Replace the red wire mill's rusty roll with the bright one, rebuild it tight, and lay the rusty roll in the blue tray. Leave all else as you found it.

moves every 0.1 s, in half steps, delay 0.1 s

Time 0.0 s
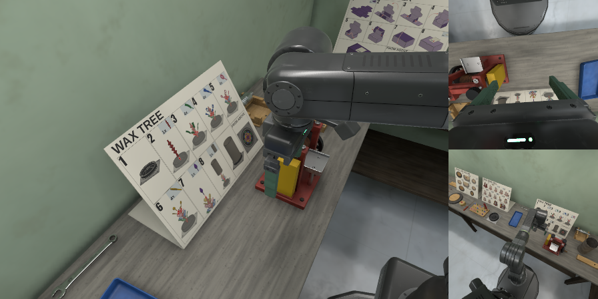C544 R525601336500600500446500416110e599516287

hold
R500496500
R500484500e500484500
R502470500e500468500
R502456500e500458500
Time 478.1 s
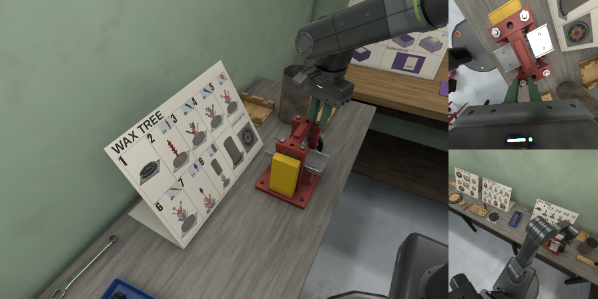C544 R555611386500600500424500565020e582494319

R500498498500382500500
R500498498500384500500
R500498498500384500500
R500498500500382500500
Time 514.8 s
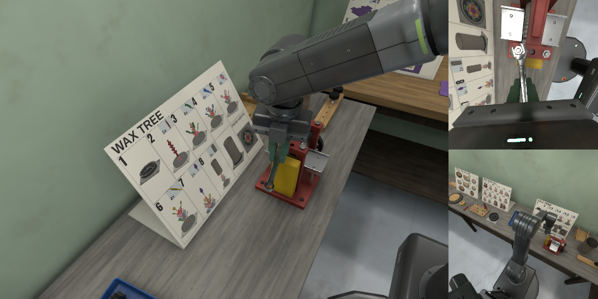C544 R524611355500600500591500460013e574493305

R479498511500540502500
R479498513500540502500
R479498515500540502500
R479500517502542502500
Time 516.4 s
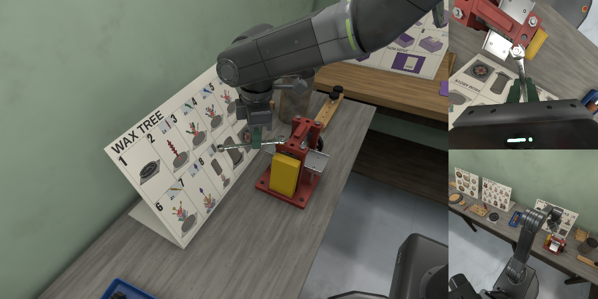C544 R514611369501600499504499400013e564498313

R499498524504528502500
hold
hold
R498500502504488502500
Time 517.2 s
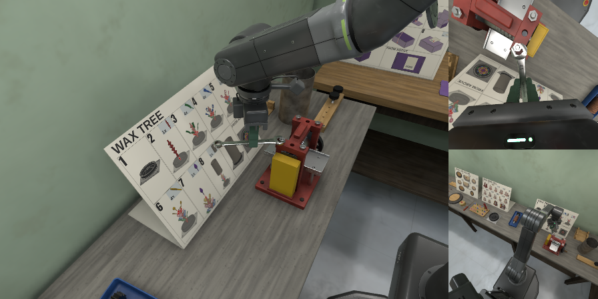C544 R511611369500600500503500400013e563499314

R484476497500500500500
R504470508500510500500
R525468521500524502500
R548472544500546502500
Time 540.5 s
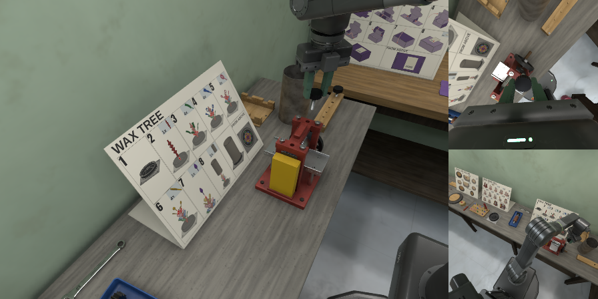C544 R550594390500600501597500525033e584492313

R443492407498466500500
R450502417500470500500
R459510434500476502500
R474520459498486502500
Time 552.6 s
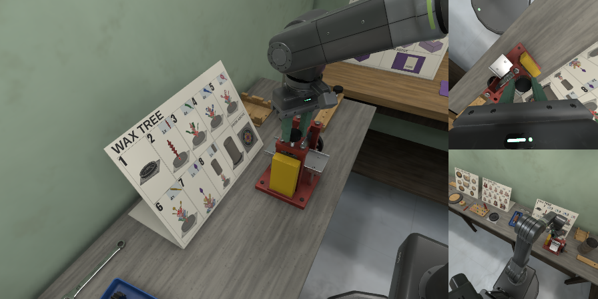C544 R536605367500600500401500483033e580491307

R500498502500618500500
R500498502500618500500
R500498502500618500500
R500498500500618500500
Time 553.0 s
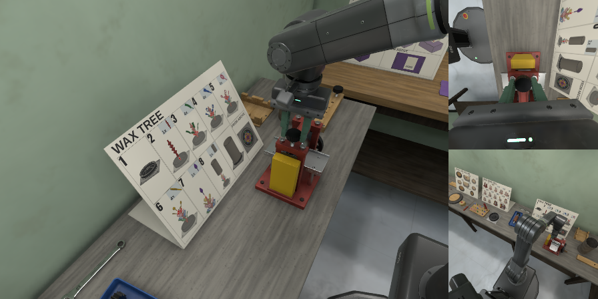C544 R536605367500600500424500565033e580491307

R500498500500618500500
R502498500500618500500
R502498500500618500500
R502498500500610500500
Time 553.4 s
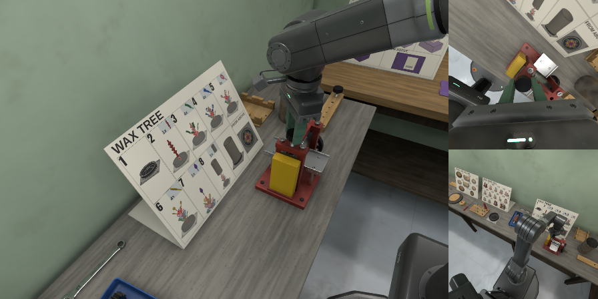C544 R536605367500600500501500600033e580491307

R502498500500568500500
R502498500500526500500
hold
hold
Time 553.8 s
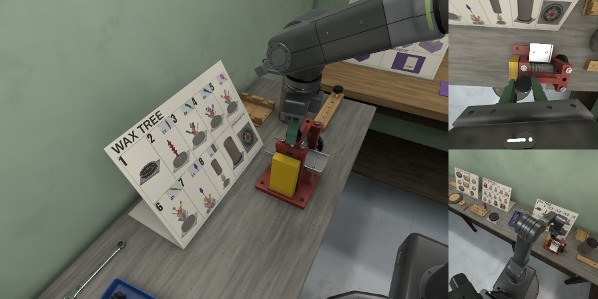C544 R536605367500600500542500591033e580491307

R502498500500498500511
hold
hold
hold
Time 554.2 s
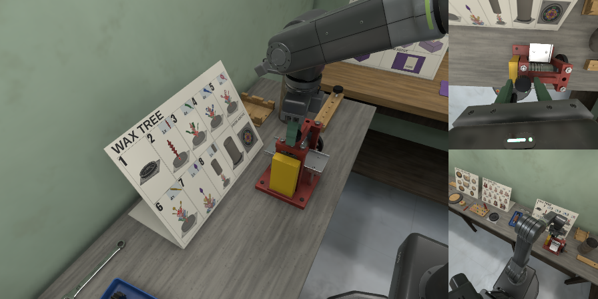C544 R536605368500600500542500591044e580491307

R500500498500492500500
R500500498500452500500
R500498498500408500500
R502498498500386500500
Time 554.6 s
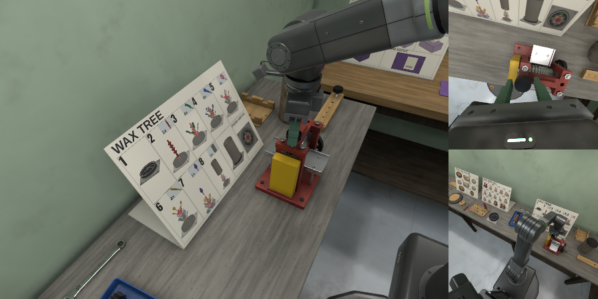C544 R536605368500600500508500600044e579491307

R502498498500382500500
R502500498500382500500
R500500498500384500500
R500500498500384500500
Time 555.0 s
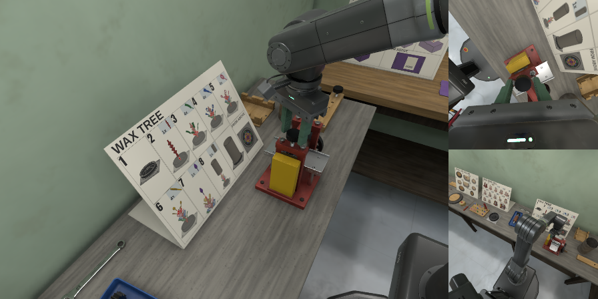C544 R536605367500600500429500571044e580491307

R502498500500382500500
R502498500500382500500
R502498498500382500500
R500500498500382500500
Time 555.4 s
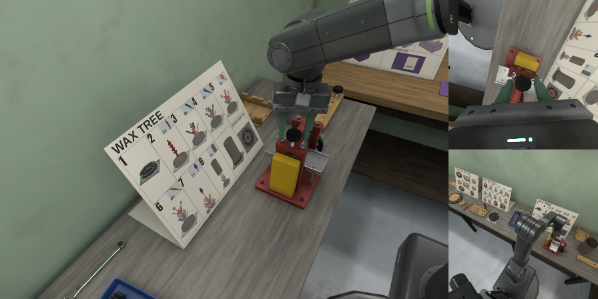C544 R536605368500600500400500502044e580491307

R500500498500382500500
R500500500500382500500
R502498500500384500500
R502498498500384500500
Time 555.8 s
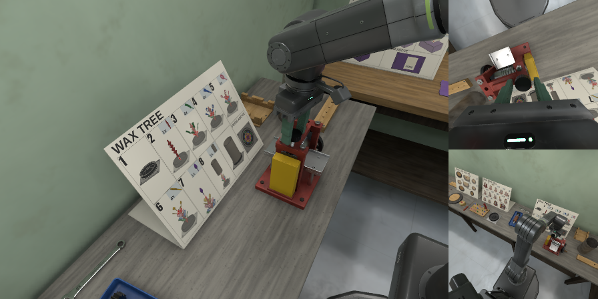C544 R536605368500600500443500418044e580491307

R502498498500382500500
R500500498500382500500
R500500500502382500500
R502498498502382500500
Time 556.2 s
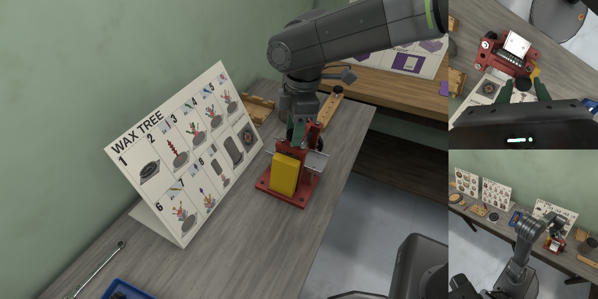C544 R536605368500600500526500404044e579492307

R502498498500382500500
R500498498500382500500
R500500500500384500500
R502500498500384500500
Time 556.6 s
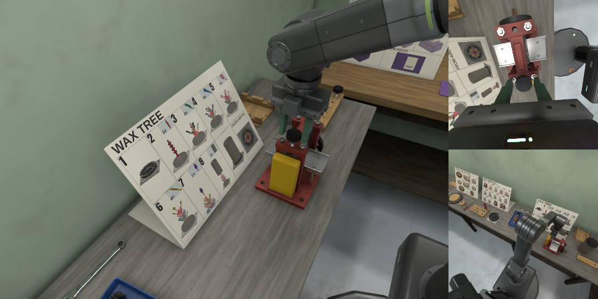C544 R536605368500600500591500458044e580491307

R502500500500390500500
R502498498500430500500
R500498498500474500500
hold
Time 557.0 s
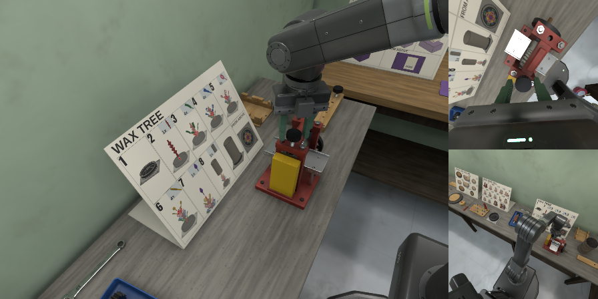C544 R536605367500600500600500510044e579492307

hold
R502500500500502500479
hold
hold
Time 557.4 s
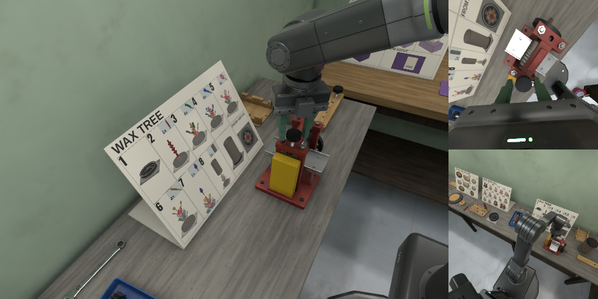C544 R536605368500600500600500509044e579492307

hold
R500498498
hold
R500498498502508502500
R500498498502548502500
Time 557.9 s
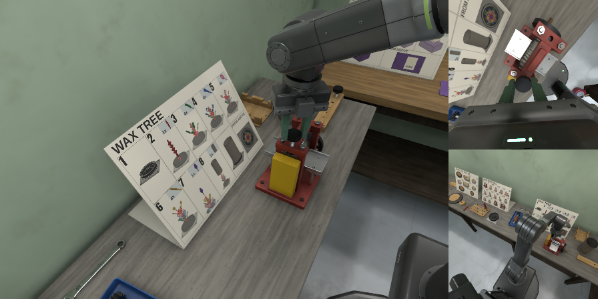C544 R536605368500600500600500507033e579492307

R500498498500592500500
R500498498500614500500
R500498498500618500500
R500498498500618500500
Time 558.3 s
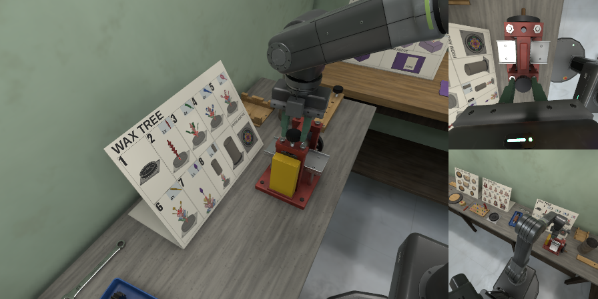C544 R536605368500600500577500437033e579492307

R500498498500618500500
R498498498500618500500
R498498500500618500500
R498498500500620500500
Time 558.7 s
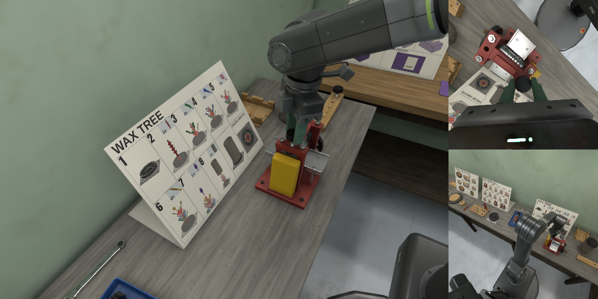C544 R536605367500600500502500400033e580491307

R498498500500620500500
R498498500500618500500
R498498500500618500500
R498498502500618500500
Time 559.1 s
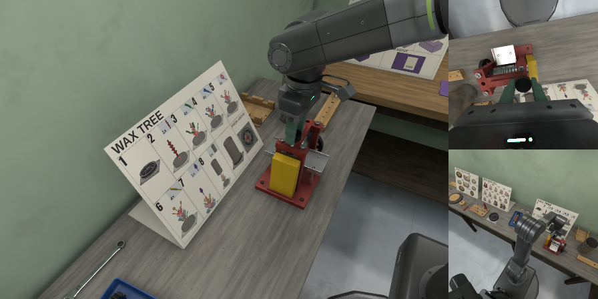C544 R536605367500600500424500434033e580491307

R498498502500618500500
R500498502500620500500
R500498502500620500500
R500498502500618500500
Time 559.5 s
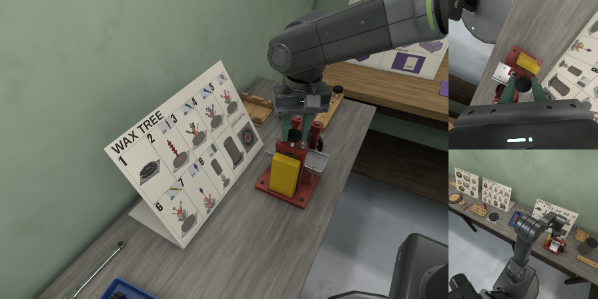C544 R536606367500600500401500516033e580491307

R500498502500618500500
R500498502500618500500
R502498502500620500500
R502498502500620500500
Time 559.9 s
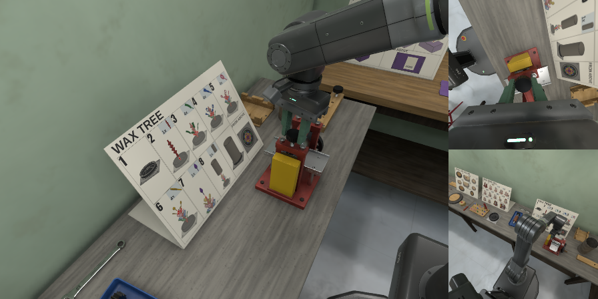C544 R536606367500600500449500586033e579491307

R502498502500618500500
R502498500500618500500
R502498500500612500500
R502498500500570500500
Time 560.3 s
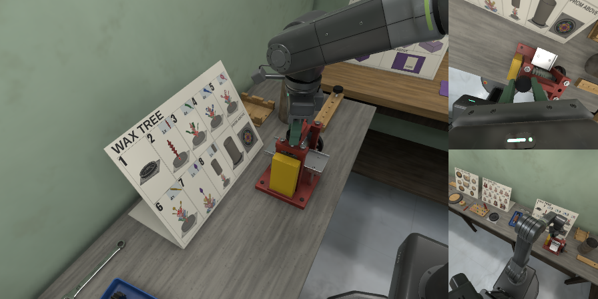C544 R536606367500600500531500595033e579492307

R502498500500526500500
hold
hold
R502498500500500500511
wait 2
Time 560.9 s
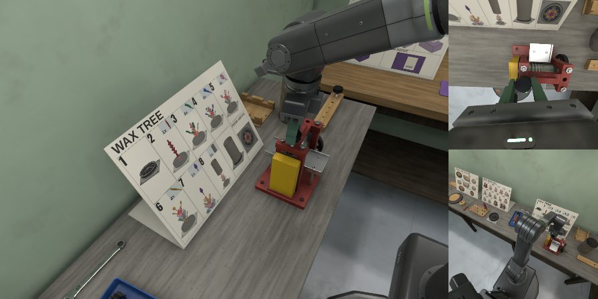C544 R536606367500600500542500591033e579492307

hold
hold
hold
R502498498500492500500
R502500498500450500500
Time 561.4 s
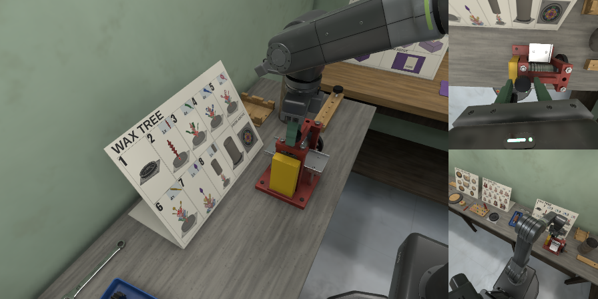C544 R536605368500600500542500591044e579492307

R500500498500408500500
R500500498500386500500
R500498498500382500500
R502498498500382500500
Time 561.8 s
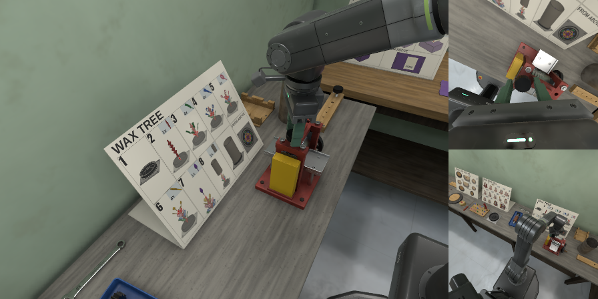C544 R536606368500600500476500597044e579492307

R502498498500382500500
R502500500500384500500
R500500500500384500500
R500498498500382500500
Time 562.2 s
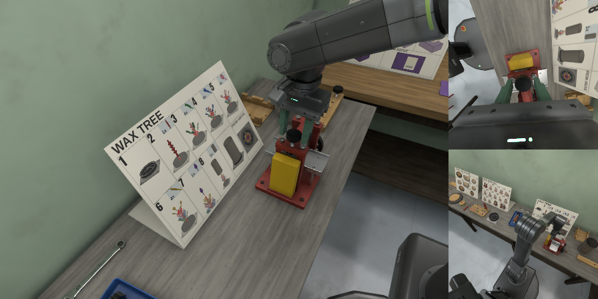C544 R536606368500600500410500544044e579492307

R502498498500382500500
R502498498500382500500
R502500500500382500500
R500500500500382500500
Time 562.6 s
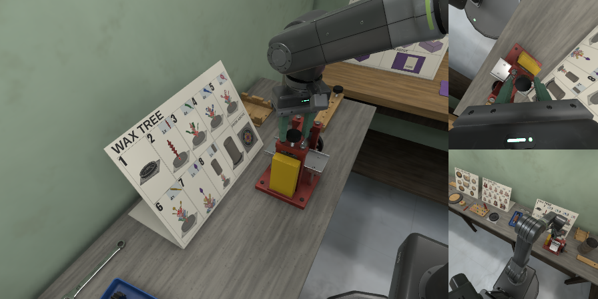C544 R536605367500600500409500459044e580491307

R500500498500384500500
R500498498500384500500
R502498498500382500500
R502498500502382500500
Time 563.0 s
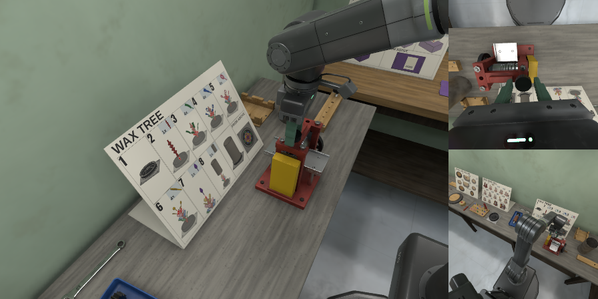C544 R536606368500600500461500408044e579492307

R502500498502382500500
R500498498500382500500
R500498498500382500500
R502500500500382500500
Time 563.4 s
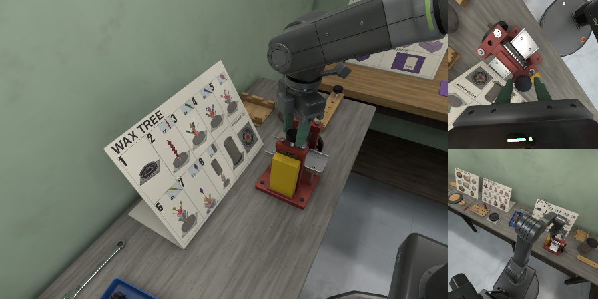C544 R536605368500600500556500417044e579492307

R502500498500382500500
R500498498500384500500
R500498498500392500500
R502498500500430500500
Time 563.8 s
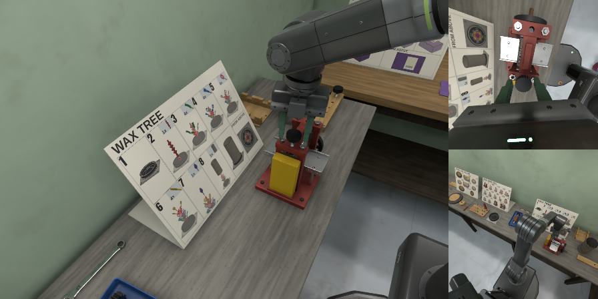C544 R536605367500600500599500488044e579492307

R502500500
hold
hold
R502498498500500500479
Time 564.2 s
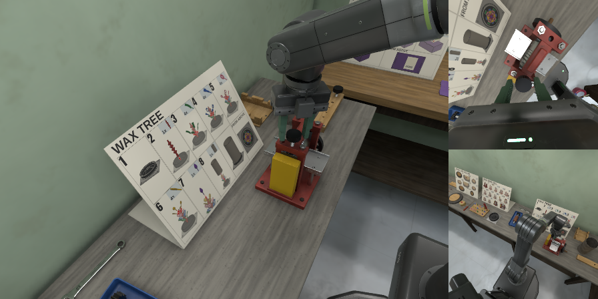C544 R536606368500600500600500509044e579492308

hold
hold
hold
hold
hold
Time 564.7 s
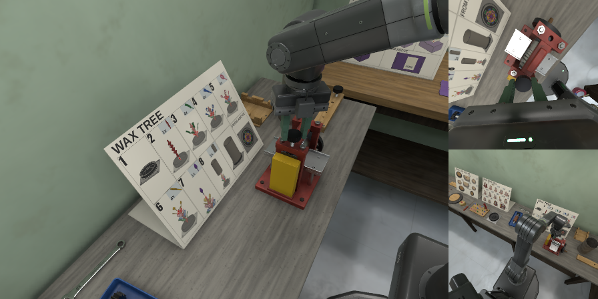C544 R536605368500600500600500509033e579492307

R500500498502508502500
R500500498502548500500
R500500498500592500500
R500500498500614500500
R500500498500618500500
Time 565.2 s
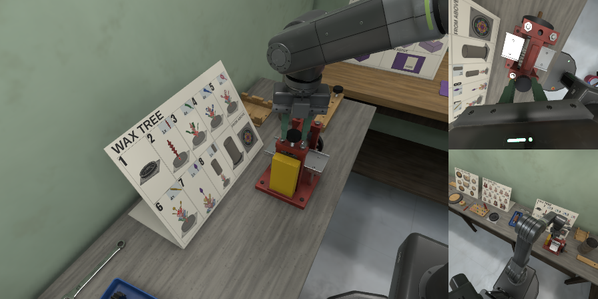C544 R536605368500600500594500465033e579492307

R500500498500618500500
R500500500500618500500
R500500500500618500500
R500500500500618500500
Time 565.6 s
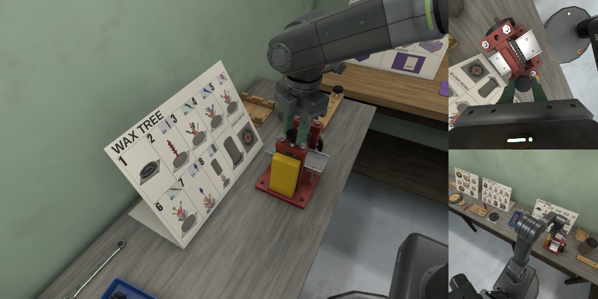C544 R536606367500600500533500406033e579492307

R498500500500618500500
R498500500500618500500
R498500500500616500500
R498500500500616500500
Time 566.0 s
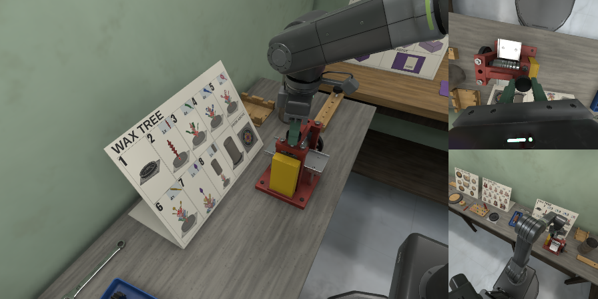C544 R536606367500600500449500414033e579492307

R500500500500618500500
R500500500500618500500
R500500502500618500500
R500500502500618500500
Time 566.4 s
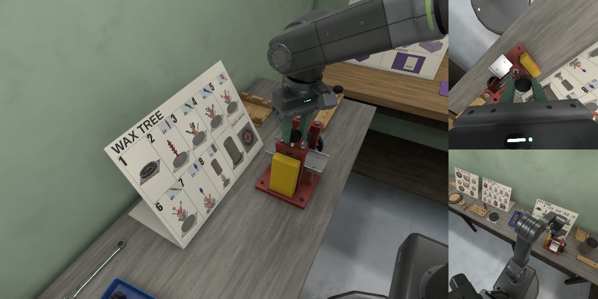C544 R536606367500600500401500483033e579492307

R500500502500618500500
R500500502500618500500
R500500500500618500500
R500500500500618500500
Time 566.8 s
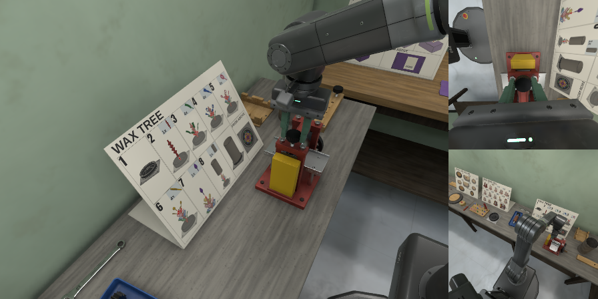C544 R536606367500600500424500565033e579492307

R502500500500618500500
R502500500500618500500
R502500500500618500500
R502500500500610500500
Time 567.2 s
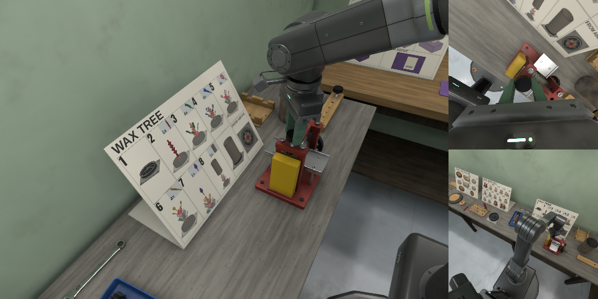C544 R536606367500600500501500600033e579492307

R502500500500568500500
R502500500500526500500
hold
hold
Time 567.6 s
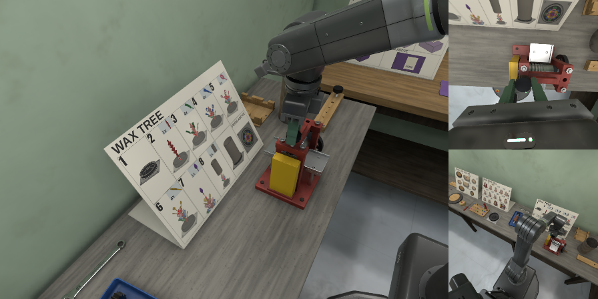C544 R536606367500600500542500591033e579492307

R502500500500500500511
hold
hold
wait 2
R500498498
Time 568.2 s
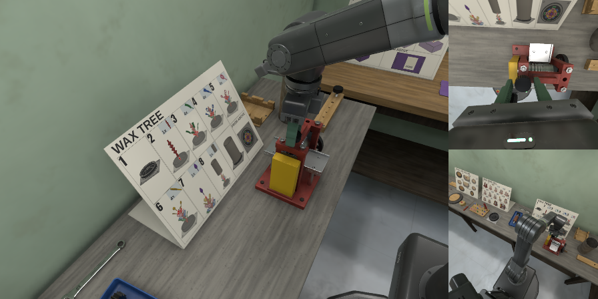C544 R536606368500600500542500591044e579492307

R500498498500492500500
R500498498500452500500
R502498498500408500500
R502498498500388500500
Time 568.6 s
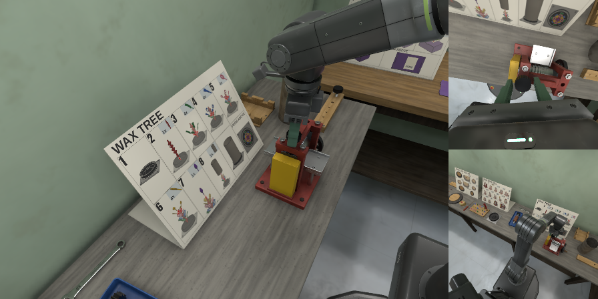C544 R536606368500600500509500600044e579492307

R502500498500386500500
R500500500500384500500
R500500500500384500500
R500498498500384500500
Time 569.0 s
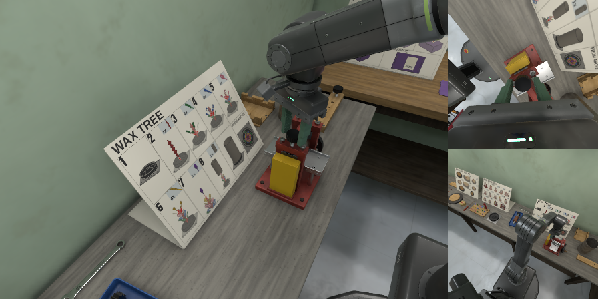C544 R536606368500600500431500572044e579492307

R502498498500384500500
R502498498500386500500
R502500500500386500500
R500500500500384500500
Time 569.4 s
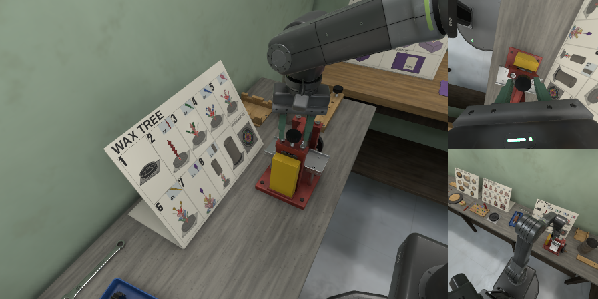C544 R536606367500600500400500506044e579492307

R500500498500384500500
R500498498500384500500
R502498498500384500500
R502498500500386500500
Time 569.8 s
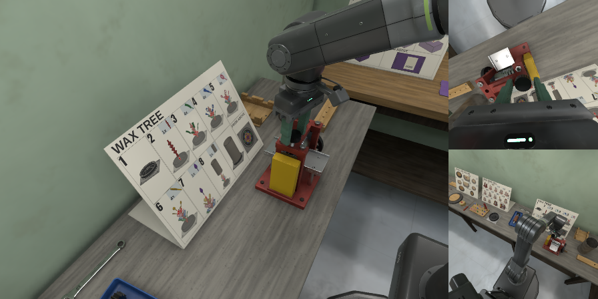C544 R536606368500600500431500428044e579492307

R502500500500386500500
R500500498500384500500
R500500498502384500500
R502498498502384500500
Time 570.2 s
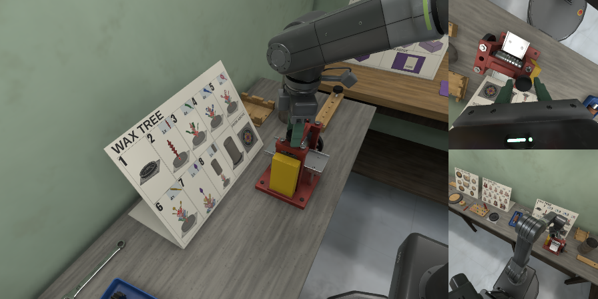C544 R536606368500600500519500402044e579492307

R502498498500384500500
R500498500500386500500
R500500500500394500500
R502500498500432500500
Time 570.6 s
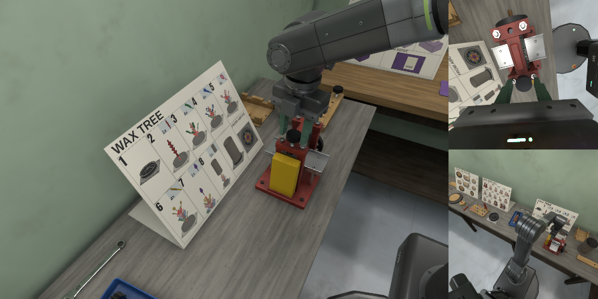C544 R536606368500600500580500441044e579492307

R502498498500474500500
hold
hold
R500500498500502500460
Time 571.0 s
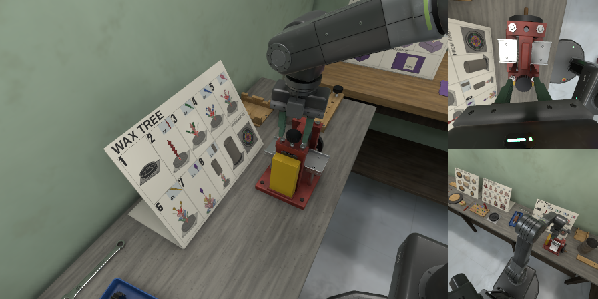C544 R536606368500600500591500459044e579492307

R500500498500500500460
R502500498500500500460
R502498500
R502498500500500500460
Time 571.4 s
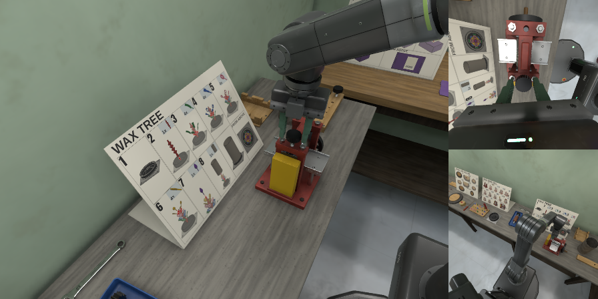C544 R536606367500600500591500458034e579492308

R500498500
R500498500502508500500
R500498500502550500500
R500498500500592500500
R500498500500614500500
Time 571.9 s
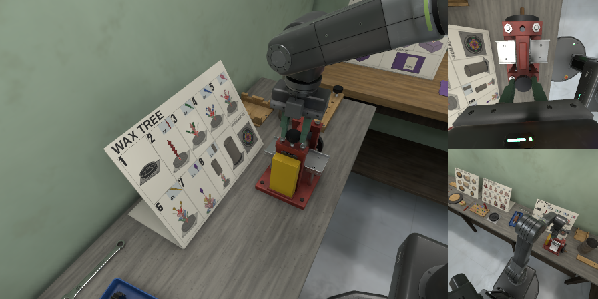C544 R536606367500600500578500438033e579492308

R500498500500618500500
R500498500500618500500
R500498500502618500500
R500498500500618500500
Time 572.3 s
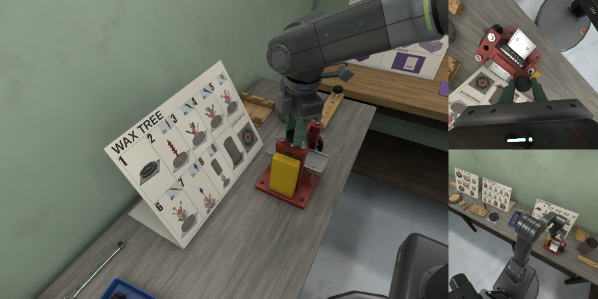C544 R536606367500600500503500400033e579492307

R500498500500618500500
R500498500500618500500
R500498500500618500500
R500498500500618500500
